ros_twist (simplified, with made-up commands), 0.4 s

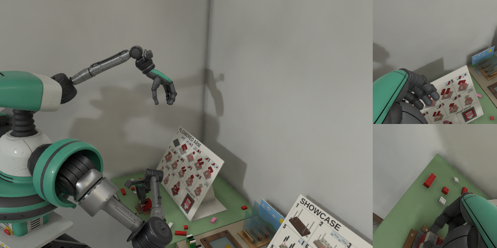R 426 -134 38, 1 3 -100, 50 87 3, 5, tips 15 34 124, 15 62 125, 7 45 63, -10 43 56, -22 42 51. L 509 -197 500, -27 -22 -94, -82 57 10, 45, tips 15 -17 124, 21 -77 125, 4 -77 125, -13 -77 122, -28 -80 109. Base. Camera -427 -862 878, 79 47 -38, 52 -85 3

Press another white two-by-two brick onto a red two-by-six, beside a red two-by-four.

right_twist: {linear: {x: 0.001, y: 0.002, z: 0.022}, angular: {x: 0.00, y: 0.00, z: 0.00}}
right_gripper: {position: 0.014}
right_thumb: {thumb_x: 0.001, thumb_y: -0.018, thumb_z: 0.000}
right_index: {index_x: -0.001, index_y: 0.011, index_z: 0.000}
right_middle: {middle_x: 0.000, middle_y: 0.001, middle_z: 0.008}
right_ring: {ring_x: 0.000, ring_y: -0.002, ring_z: 0.006}
right_little: {little_x: -0.001, little_y: 0.000, little_z: 0.004}
left_twist: {linear: {x: 0.000, y: 0.000, z: 0.000}, angular: {x: 0.00, y: 0.00, z: 0.00}}
left_gripper: {position: 0.045}
left_thumb: {thumb_x: 0.000, thumb_y: 0.000, thumb_z: 0.000}
left_index: {index_x: 0.000, index_y: 0.000, index_z: 0.000}
left_middle: {middle_x: 0.000, middle_y: 0.000, middle_z: 0.000}
left_ring: {ring_x: 0.000, ring_y: 0.000, ring_z: 0.000}
left_little: {little_x: 0.000, little_y: 0.000, little_z: 0.000}
cmd_vel: {linear: {x: 0.000, y: 0.000}, angular: {z: 0.000}}
